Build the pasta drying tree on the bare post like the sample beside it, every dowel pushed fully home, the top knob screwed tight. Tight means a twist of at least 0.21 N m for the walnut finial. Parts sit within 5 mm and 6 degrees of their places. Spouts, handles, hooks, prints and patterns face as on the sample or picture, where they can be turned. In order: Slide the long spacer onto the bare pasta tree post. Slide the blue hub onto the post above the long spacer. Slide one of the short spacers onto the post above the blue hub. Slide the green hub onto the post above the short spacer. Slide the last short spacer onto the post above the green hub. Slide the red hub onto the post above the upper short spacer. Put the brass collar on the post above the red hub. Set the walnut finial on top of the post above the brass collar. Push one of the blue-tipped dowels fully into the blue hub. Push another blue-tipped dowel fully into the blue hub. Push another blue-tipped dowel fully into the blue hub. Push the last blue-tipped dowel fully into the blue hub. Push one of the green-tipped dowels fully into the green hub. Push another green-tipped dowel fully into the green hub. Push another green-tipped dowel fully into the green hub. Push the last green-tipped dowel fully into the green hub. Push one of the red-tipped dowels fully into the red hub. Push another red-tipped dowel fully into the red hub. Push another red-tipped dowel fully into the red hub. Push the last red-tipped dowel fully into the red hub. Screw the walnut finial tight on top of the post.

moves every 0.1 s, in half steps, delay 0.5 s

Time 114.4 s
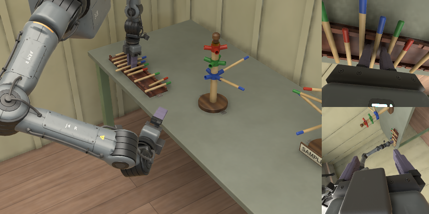C537 R495709509524518595465593491094e411651451 L457788721491599494554500416027e464643734

hold
hold
hold
L500498500
L500484500
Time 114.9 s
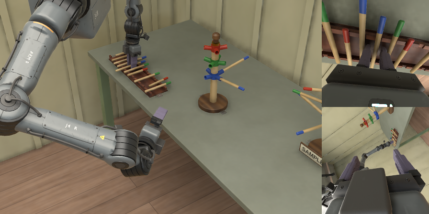C537 R495709509524518595465593491094e411651451 L457788721491599494553500415023e464643734

L500466500500498500500
L504452493501490501500
L512446480503480503500
L518454458504462510500
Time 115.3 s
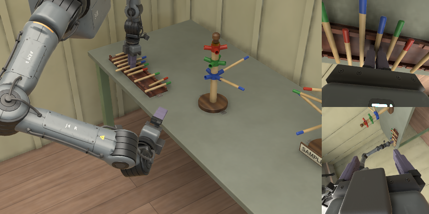C537 R495709509524518595465593491094e411651451 L457788721491599494553500415010e464643734

L528466437505444514500
L535468424504432518500
L537466417504426521500
L537466417501424521500
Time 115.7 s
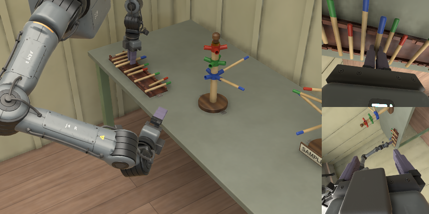C537 R495709509524518595465593491094e411651451 L458778719490599495560502420010e460634736

L538466413497424520500
L538466413494424520500
L541466413491424520500
L542466412490426518500
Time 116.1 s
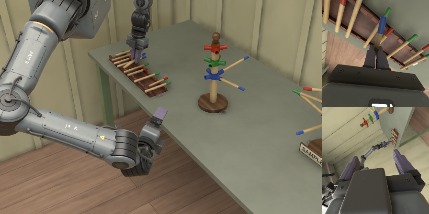C537 R495709509524518595465593491094e411651451 L465770704481598491590514458010e461633736

L547466410488426517500
L549470410487424515500
L551470409487424515500
L555472407487426513500
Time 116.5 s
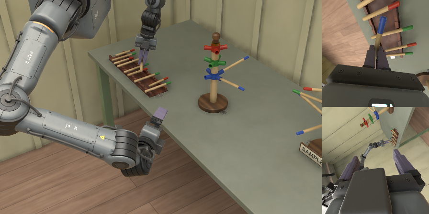C537 R495709509524518595465593491094e411651451 L474762684476594475595528512010e465635735

L561474408487424513500
L564480408487424515500
L568484406486424517500e536528485
L572488405486426520500
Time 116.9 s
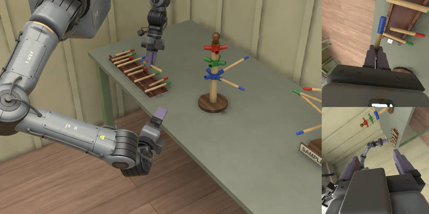C537 R495709509524518595465593491094e411651451 L485755664485588455570542558010e466636735

L575492408484428521500
L568496418481430521500
L560498430479434518500
L546498455480442514500
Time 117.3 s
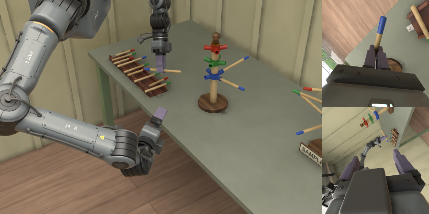C537 R495709509524518595465593491094e411651451 L501750640508582443516556582010e472641732

L533500482481454510500
L527502502486470505500
L524504513491484503500
L515502510
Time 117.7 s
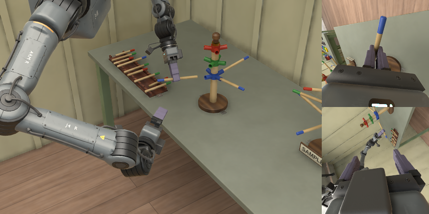C537 R495709509524518595465593491094e411651451 L515749624524576440472565571010e480652726

hold
hold
hold
L507502504
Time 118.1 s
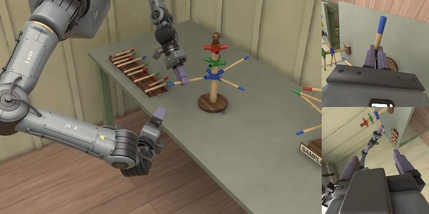C537 R495709509524518595465593491094e411651451 L521749623536571439452569554010e480655725

L515504510
L520504512
L521502513501498499500
L522502514
L531502520503496497500
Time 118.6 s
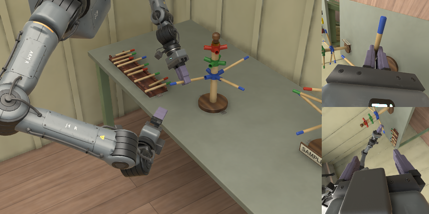C537 R495709509524518595465593491094e411651451 L522749624536571439452570553010e480655725

L538502525e510492499
L545504529504494496500
L549504530
L545502529
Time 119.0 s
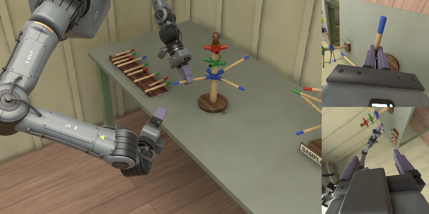C537 R494709509524518595465593491094e411650451 L525750625536571439452570553010e480654725

L535500525
hold
L524500516
L517500512503498497500
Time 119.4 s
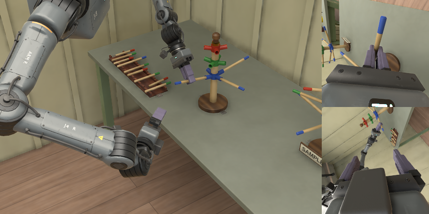C537 R494709508524518595465593491094e410651451 L528751627536571440452570553010e482653725

L510502507501498499500
L506502503501500499500
L503502503500500500500
hold
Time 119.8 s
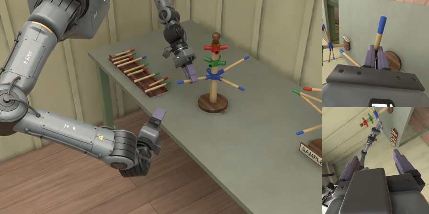C537 R494709508524518595465593491094e411651451 L529751628536571440452569553010e482653725

hold
L503500503500500500517
hold
L503500503
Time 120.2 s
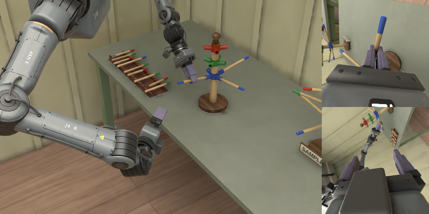C537 R495709509524518595465593491094e411651451 L529751628536571440452570554010e482654725

L501498504
L500498503
L497498503
L493488510
L487476521
L480468536501508496500
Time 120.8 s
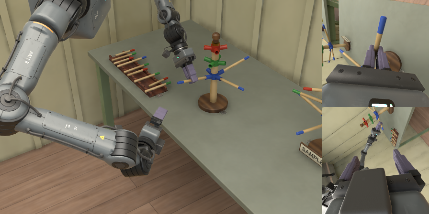C537 R495709509524518595465593491094e411651451 L530751629536571440452569554025e481653725

L471468550504520490500
L465480562507542482500
L461494569509560475500
L459500576506568469500
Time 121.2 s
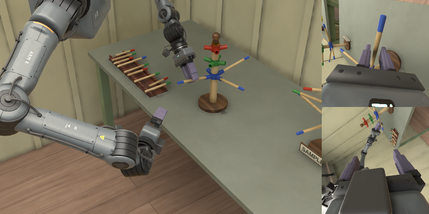C537 R495709509524518595465593491094e411651451 L528749630536571440452570554027e479650727

L456500579503572469500
L451502581500574469500
L449506583500574469500
L445512584500572472500
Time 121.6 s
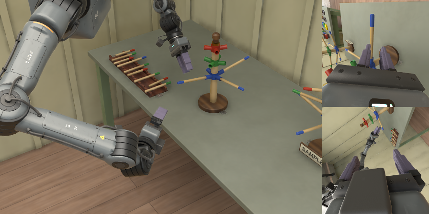C537 R495709509524518595465593491094e411651451 L522744642529571435474571566027e470640733

L442516587502572473500
L439522590503570475500
L436526590503568475500
L435532588503568475500
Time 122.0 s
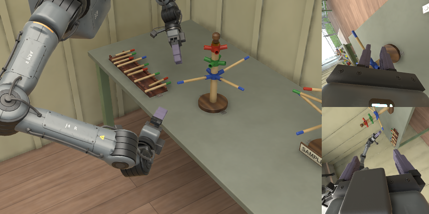C537 R495709509524518595465593491094e411651451 L511744660507568427529569566027e465634735

L434536587502566476500
L437538584500564475500
L439538581500564475500
L441540580499564476500
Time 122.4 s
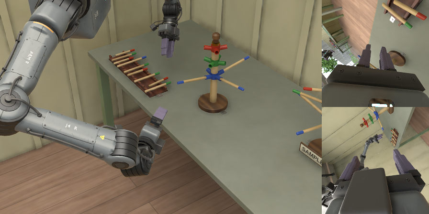C537 R495709509524518595465593491094e411651451 L498748680482570431572557540027e466635735

L444540574496562476500
L445542570492560474500
L447542569490560476500
L447540569489560477500e511514497
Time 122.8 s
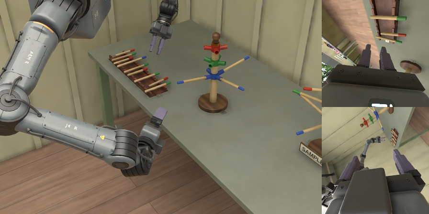C537 R495709509524518595465593491094e411651451 L484755699466575444591541498027e467637734

L451540564485558479500
L457542556483552483500
L455542546486544488500
L467540524492528491500
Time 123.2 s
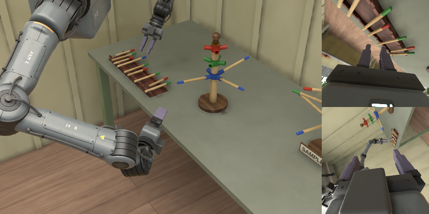C537 R495709509524518595465593491094e411651451 L471764715458580458586522455027e468640734

L480532505496512496500
L492518500
hold
L501500501
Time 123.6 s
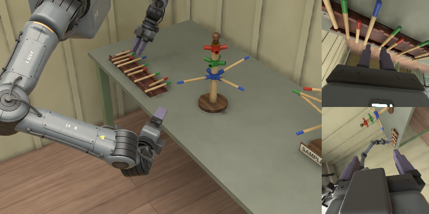C537 R495709509524518595465593491094e411651451 L460773729454582468562504422027e471645732

hold
L499502499
L494510497
L490518493
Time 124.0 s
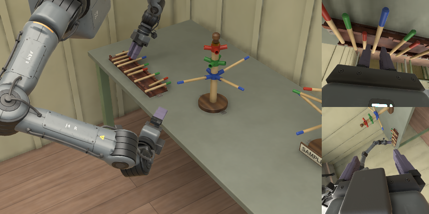C537 R495709509524518595465593491094e411651451 L457779731453583469555500416027e472649730

L485526490
L483530488
L485526490
L489522491
L493512496
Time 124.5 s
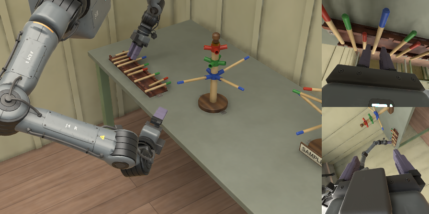C537 R495709509524518595465593491094e411651451 L456780730453583469555500416027e472650730

hold
hold
hold
L500500500500500500473
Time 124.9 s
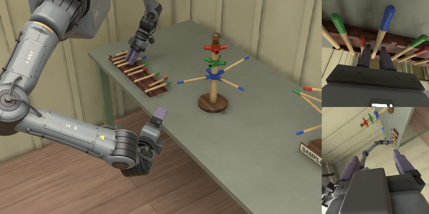C537 R495709509524518595465593491094e411651451 L452786728453583469555500416027e472655728

hold
hold
hold
hold
hold
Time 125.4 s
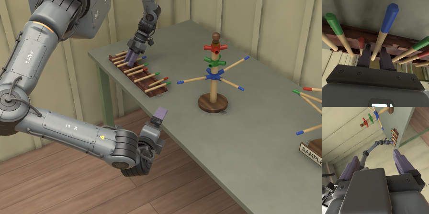C537 R495709509524518595465593491094e411651451 L452787728453583469555500416027e472655728

L500498500
L500482500
L503464500
L513450493500494497500
L529442478497484494500
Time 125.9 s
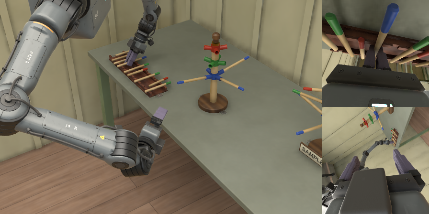C537 R495709509524518595465593491094e411651451 L452787728453583469555500416010e472655728

L556444457496470490500
L582450440496456484500
L594452431495450480500
L599450429496448479500
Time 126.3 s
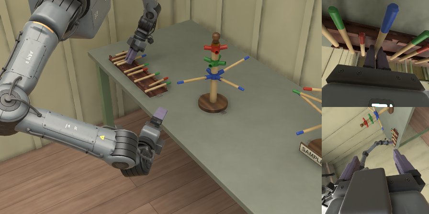C537 R495709509524518595465593491094e411651451 L453780727455583469556499417010e470648731

L603450428500446477500
L606452428502444479500
L607456429503442480500
L607460432507442482500
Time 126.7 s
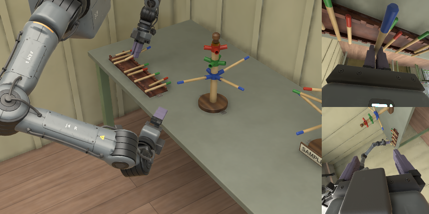C537 R495709509524518595465593491094e411651451 L469768715475586456577490437010e462635736

L607468432510440485500
L607476432509438489500
L604484432507438490500
L606488434506442492500
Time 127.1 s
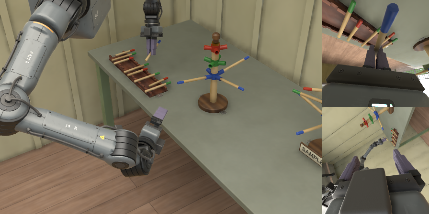C537 R495709509524518595465593491094e411651451 L489759701505588454593479469010e456626737

L600492434500452492500
L590494438495464489500e564544480
L564498451494480491500e550530482
L539500468497492494500
